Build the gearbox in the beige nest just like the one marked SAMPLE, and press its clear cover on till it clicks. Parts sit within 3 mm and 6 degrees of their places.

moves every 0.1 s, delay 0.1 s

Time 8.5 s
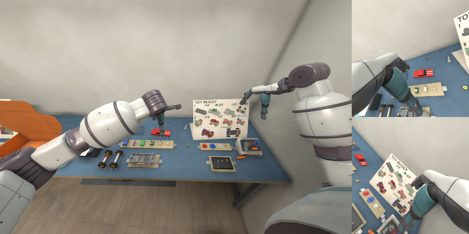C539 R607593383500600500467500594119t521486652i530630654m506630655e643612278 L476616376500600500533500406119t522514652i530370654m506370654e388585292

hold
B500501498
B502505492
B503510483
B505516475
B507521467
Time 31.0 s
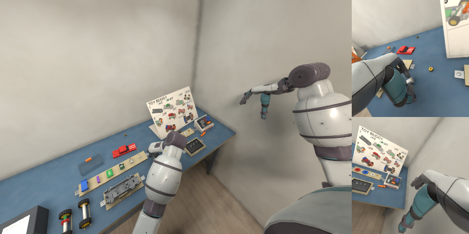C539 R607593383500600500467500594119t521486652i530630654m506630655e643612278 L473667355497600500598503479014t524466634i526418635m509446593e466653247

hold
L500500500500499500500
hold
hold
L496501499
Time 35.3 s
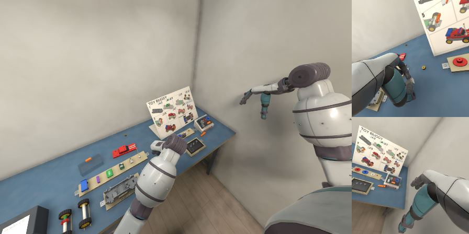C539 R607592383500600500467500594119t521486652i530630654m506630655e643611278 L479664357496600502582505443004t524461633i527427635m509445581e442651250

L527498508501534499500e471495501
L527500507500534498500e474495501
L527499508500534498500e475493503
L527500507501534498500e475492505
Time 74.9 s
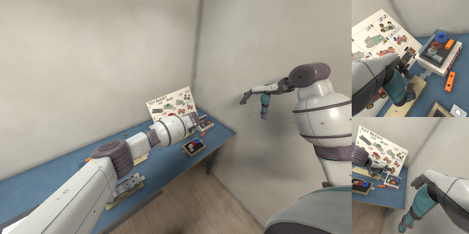C539 R607592383500600500467500594119t521486652i530630654m506630655e643612278 L526668417499600507512507401004t525460633i527425635m508446591e446596309

L500508501
hold
hold
hold
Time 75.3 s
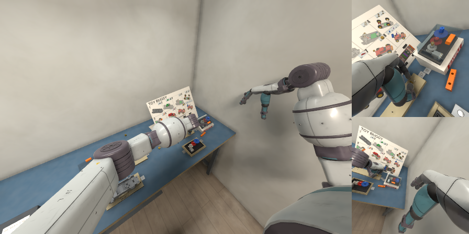C539 R607592383500600500467500594119t521486652i530630654m506630655e643612278 L526671417499600507512507401005t524460634i527424636m508446593e447596309

Lt500496500i500504500
Lt500494500i501505500
Li501505500
Lt500496500i501505500
Lt500497500i500505500
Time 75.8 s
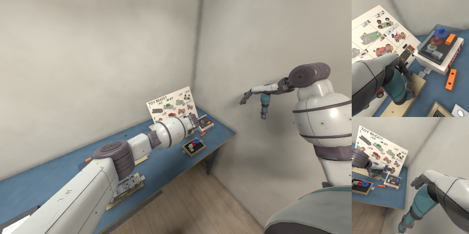C539 R607592383499600500467500594119t521486652i530630654m506630655e643612278 L526672417499600507512507401000t524455634i528428636m508446593e447597309

Lt500497500i500505500
Lt500496500i500504500
Lt500499498i500502498m500500499
Lt500498497i500503497m500500496
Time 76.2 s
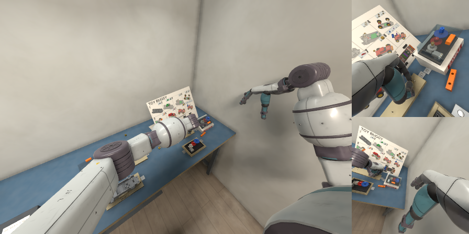C539 R607592383499600500467500594119t521486652i530630654m506630655e643612278 L526671417499600507512507401000t524453634i527432637m508446593e447596309

Li501503497
Lt501496498i501504498m500500496
Lm500500496
hold
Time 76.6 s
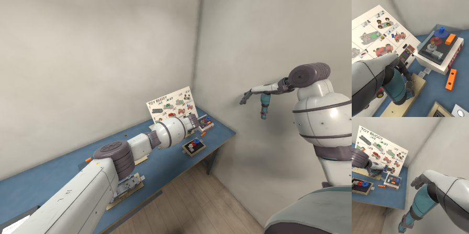C539 R607593383499600500467500594119t521486652i530630654m506630655e643612278 L526672417499600507512507401000t524454633i528432635m508446589e447597309

Lt500496499m500500496
hold
hold
L500497500
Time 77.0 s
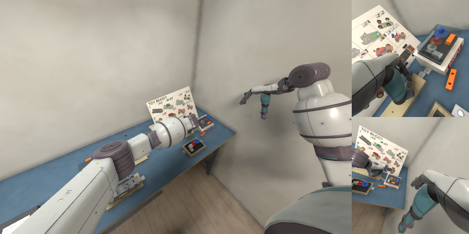C539 R607592383499600500467500594119t521486652i530630654m506630655e643612278 L526672417499600507512507401000t524454634i528432636m508446584e447597309

L500492500
L500486499
L500482497
L500478488
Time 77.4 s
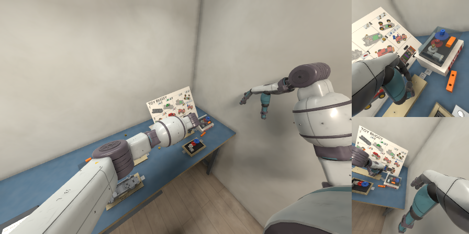C539 R607592383499600500467500594119t521486652i530630654m506630655e643612278 L526668417499600507512507401000t524454634i528432636m508446584e445595309

L500476478499499500500
L500481464499498500500e475499497
L500487455e473503494
L500495451499498501500e475508491
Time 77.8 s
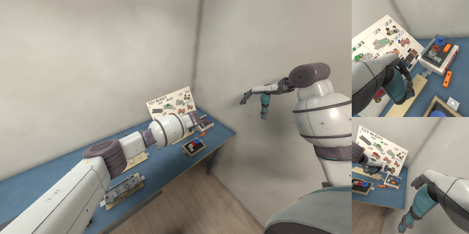C539 R607593383499600500467500594119t521486652i530630654m506630655e643612278 L526659409499600508514508401000t524454634i528432636m508446584e438594309

L500499452499498501500e480510490
L500503457499498500500e484510491
L501504463499498500500e488509492
L501506470
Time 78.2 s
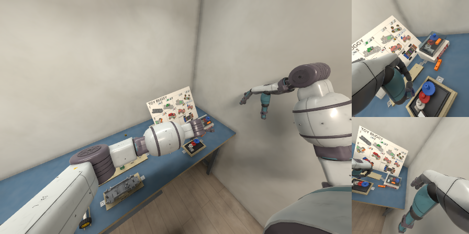C539 R607592383499600500467500594119t521486652i530630654m506630655e643612278 L526658389499600508516508402000t524454634i528432636m508446584e428598305

L500506477
L500508487
L501507494
L501505498
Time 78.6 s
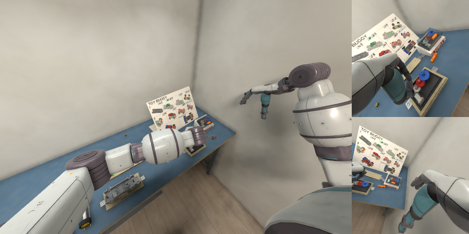C539 R607592383499600500467500594119t521486652i530630654m506630655e643612279 L526661379499600508517508402000t524454634i528432636m508446584e426602302

hold
L500501500
hold
hold
hold
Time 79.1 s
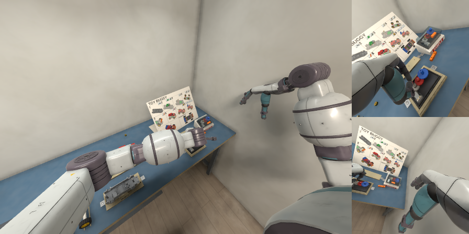C539 R607592383500600500467500594119t521486652i530630654m506630655e643611278 L526662379499600507517507402000t524454634i528432636m508446584e426602302

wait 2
L500502499
L500503499
L500503499
L500502499
L500503499
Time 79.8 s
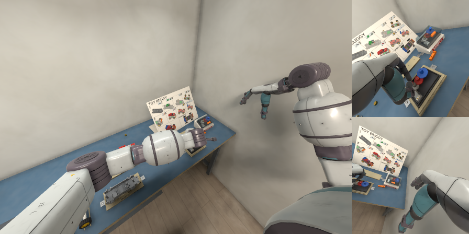C539 R607592383499600500467500594119t521486652i530630654m506630655e643612278 L526662379499600507517507402000t524454634i528432636m508446584e426603301

L500504500
L500503501
L500503500
L500503500
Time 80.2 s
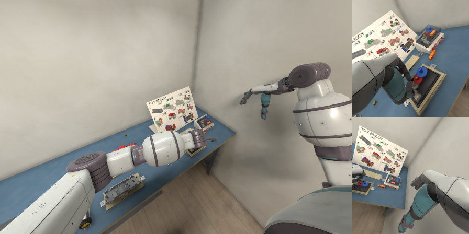C539 R607592383499600500467500594119t521486652i530630654m506630655e643611278 L526664379499600507517507402000t524454634i528432636m508446584e426604301

L500504500
L500503500
L500503500
hold
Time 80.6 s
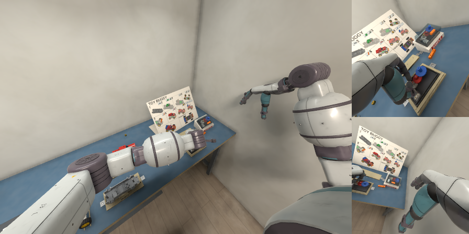C539 R607592383500600500467500594119t521486652i530630654m506630655e643612278 L526665379499600507517507402000t524454634i528432636m508446584e426604301

hold
hold
Lt501498499i500502499
L500501500t500500499i500501500
Lt500501500i500499500
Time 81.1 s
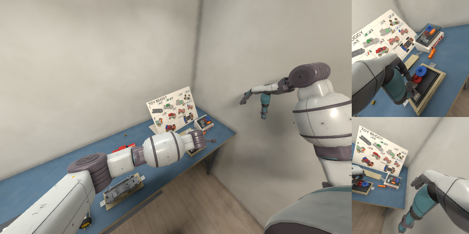C539 R607592383500600500467500594119t521486652i530630654m506630655e643612278 L526665379499600507517507402000t524454634i528432636m508446584e426604301

L500500500e499497502
L500499500t500502500i500498500
L500497500t500502500i500498500
L500494500t500505500i499494500m500500503
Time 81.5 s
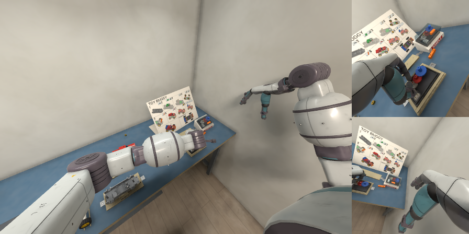C539 R607592383500600500467500594119t521486652i530630654m506630655e643611278 L526665379499600507517507402000t524455633i528431636m508446584e426604301

L499488500t500507500i499492500m500500506
L496478500t500505500m500500507
L489471501m500500505e488486504
L474471502500499500500m500500503e477484501
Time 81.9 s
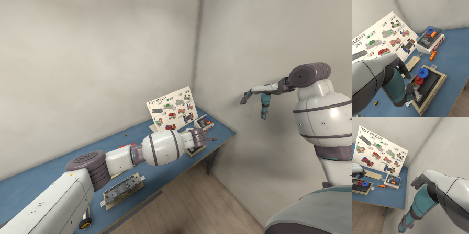C539 R607592383499600500467500594119t521486652i530630654m506630655e643611278 L525659378499600507517507402006t524461633i527423636m508446590e423600302

L459476504499497500500m500500502e467485496
L449485504499496500500e462490491
L445491505499495501500e462492488
L444497505499494501500e464494485
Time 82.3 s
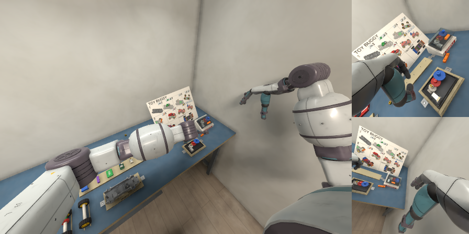C539 R607592383499600500467500594119t521486652i530630654m506630655e643612278 L508650380498600507521507403007t524462633i527422636m508446592e408596299

L445499505499493501500e466494484
L445501504498493501500e467495484
L445501504498492501500e469495484
L444500505499492500500e470494483
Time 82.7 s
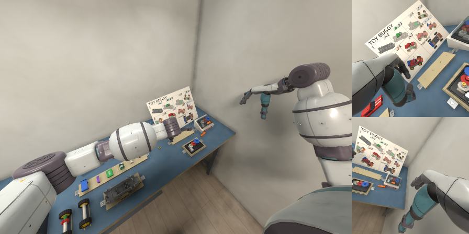C539 R607593383499600500467500594119t521486652i530630654m506630655e643612278 L485650382497600505531506405007t524462633i527422636m508446593e394594292

L444499505499492500500e471493482
L444501503498493501500e472494481
L445500501499493501500e473494481
L445500498499492501500e472494479
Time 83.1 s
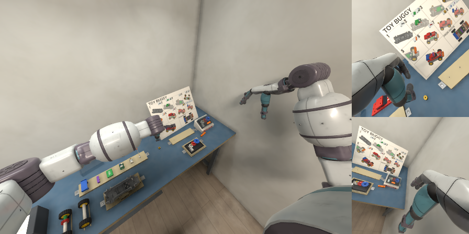C539 R607592383499600500467500594119t521486652i530630654m506630655e643612278 L464650383496600503540504408007t524462633i527422636m508446593e385592286

L445500494499492501500e472494477
L445500489499493501500e472494475
L446500486499493500500e472493473
L447501482498492500500e473494471
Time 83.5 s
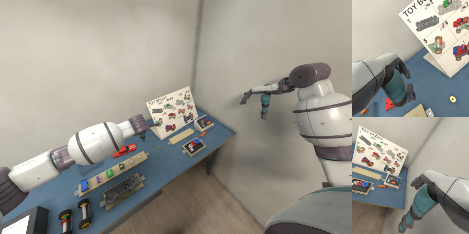C539 R607592383499600500467500594119t521486652i530630654m506630655e643612278 L441649381495600502549504413007t524462633i527422636m508446593e373589277

L449500480498492500500e474493470
L450500477499492501500e475493469
L450501476499492501500e475492468
L450500475498493500500e476492467
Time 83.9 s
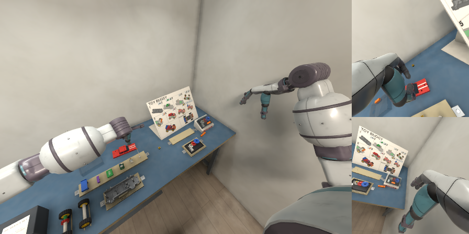C539 R607593383499600500467500594119t521486652i530630654m506630655e643612278 L417650371495600499560503420007t524462633i527422636m508446593e359586261

L450499475498493500500e478491466
L450500475499493500500e479490466
L451501475499493500500e481489466
L451504474498494500500e482490466
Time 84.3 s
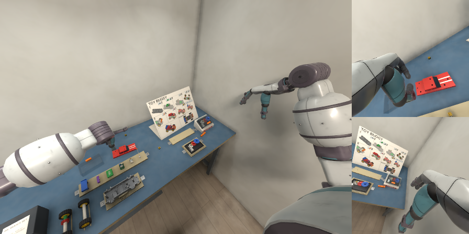C539 R607592383499600500467499594119t521486652i530630654m506630655e643612278 L399649362495600497567501426007t524462633i527422636m508446593e352583250

L453503476499495500500e484490467
L458508478499496500500e487492470
L464511482
L474515487
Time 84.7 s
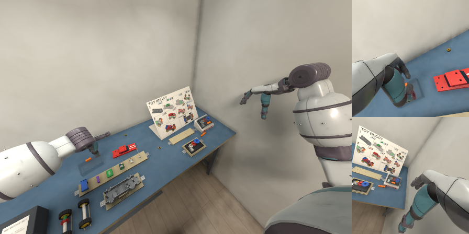C539 R607592383499600500467500594119t521486652i530630654m506630655e643611278 L378652351496600495572500431007t524462633i527422636m508446593e345578233

L483518491500499501500
L491515496
L496511499
hold
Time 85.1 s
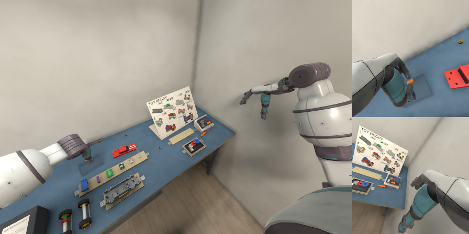C539 R607592383499600500467500594119t521486652i530630654m506630655e643612278 L371658348495600495573500432007t524462633i527422636m508446593e344579230

L500502500
L500500500
hold
hold
hold
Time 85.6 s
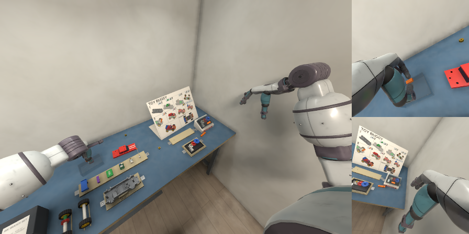C539 R607592383500600500467500594119t521486652i530630654m506630655e643611278 L371659348495600495573501432007t524462633i527422636m508446593e344580230

hold
L495501501
L490503502
L484507502
L481511502500500499500
L485515502e500500500
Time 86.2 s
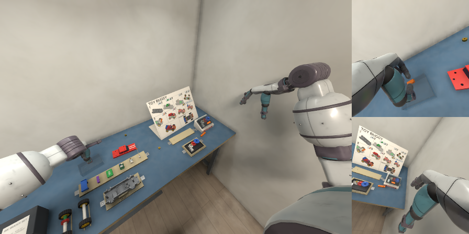C539 R607592383499600500467500594119t521486652i530630654m506630655e643612278 L366661348495600495573500432007t524462633i527422636m508446593e344580229

L492516501
L498513501500500500500
L500509500
L501504500
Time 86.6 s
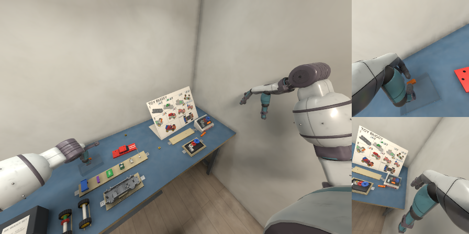C539 R607592383500600500467500594119t521486652i530630654m506630655e643611278 L363667349496600495573499432007t524462633i527422636m508446593e345581229

hold
hold
Lt500498500i500502500
Lt500495500i500505500
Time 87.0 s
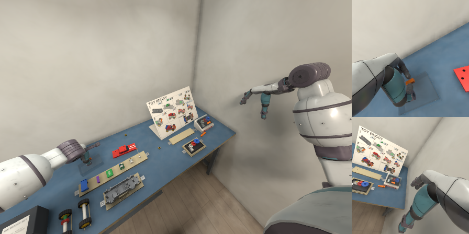C539 R607592383500600500467500594119t521486652i530630654m506630655e643611278 L363668349496600495573500432007t524461633i527423636m508446593e345581229

L499501500i500505500
Lt500496500i500506500
L500501499t501499499i501502499
Lt501498498i501503498m500500497
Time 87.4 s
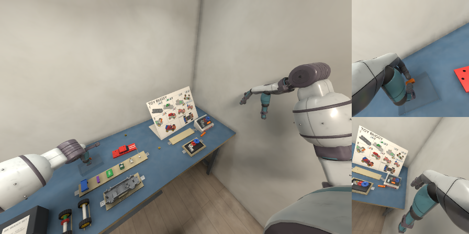C539 R607592383499600500467500594119t521486652i530630654m506630655e643612278 L363667349496600495573500432003t524459634i526425637m508446593e345581229

Li501503497m500500496
hold
L500500500m500500496
L500495500t500496499i500504499m500500496
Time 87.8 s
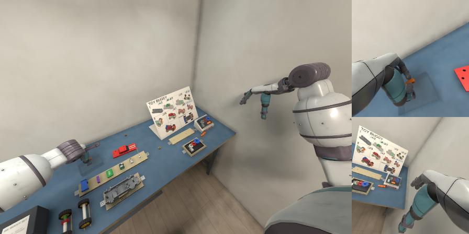C539 R607592383500600500467500594119t521486652i530630654m506630655e643612278 L363668349496600495573500432001t524458633i527427634m508446588e345581229

L500487500i500503499m500500496
L500475500t500496499i500503499m500500496
L501466500500502500500t501495498i501504498m500500496
L503455501500506500500m500500496e492479495
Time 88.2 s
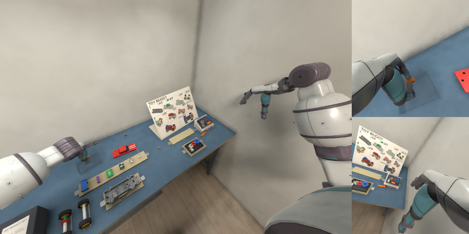C539 R607592383499600500467500594119t521486652i530630654m506630655e643611278 L363659348495600495573500431000t524457633i527428634m508446583e343578228

L508448502499510500500i501505498m500499497e492476494
L519449503499514499500m500499498e493478496
L530454505499518499500t500496499m500499498
L541467505499523500500
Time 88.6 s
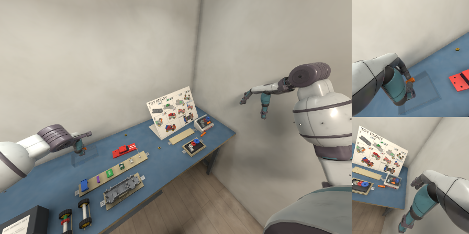C539 R607592383500600500467500594119t521486652i530630654m506630655e643612278 L371639350495600495558499419000t525457632i527429635m508445580e341569226

L549476508500527500500
L555488509499530499500e502496511
L556496509499531499500e503498515
L557499509499532499500e504500517
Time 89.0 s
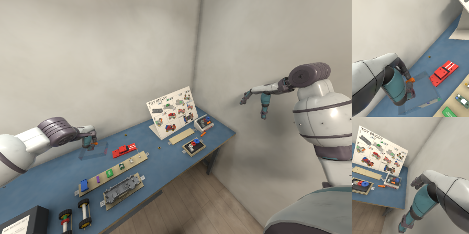C539 R607592383500600500467500594119t521486652i530630654m506630655e643611279 L392632353492600497521499402000t524457633i527428635m508445579e341568231

L558501508499532499500e506503520
L557499509500532499500e507501523
L557501509500532499500e509501527
L557502509499533499500
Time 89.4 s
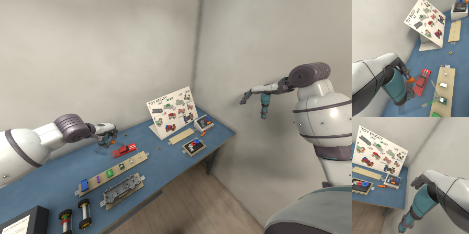C539 R607592383500600500467500594119t521486652i530630654m506630655e643611278 L416632357491600500475498403000t524457633i527428635m508445579e344568240

L557500509499533499500
L557501509499532499500
L557500509499532499500e519501539
L558500509499532499500e522501542
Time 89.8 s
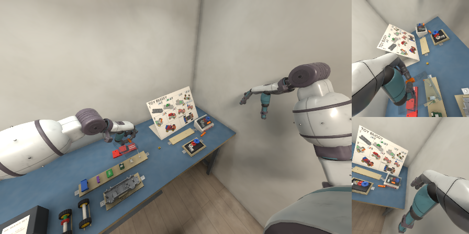C539 R607592383500600500467500594119t521486652i530630654m506630655e643611278 L439632360492600503434496425000t524457633i527428635m508445579e351569255

L557500509499532499500e526503544
L557502508499532499500e530506545
L557500509500532499500e534506545
L557500509500532500500e539507546
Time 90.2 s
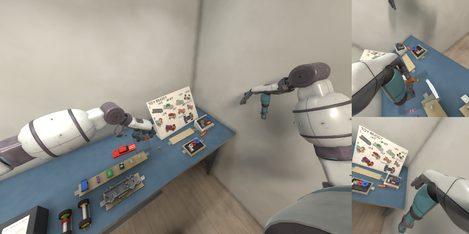C539 R607592383500600500467500594119t521486652i530630654m506630655e643611278 L463632364494600505407496463000t524457633i527428635m508445579e363571274

L557500509500532500500e544507546
L557500509500532500500e548507546
L557499509500532500500e553505545
L556500508500532501500e557504544
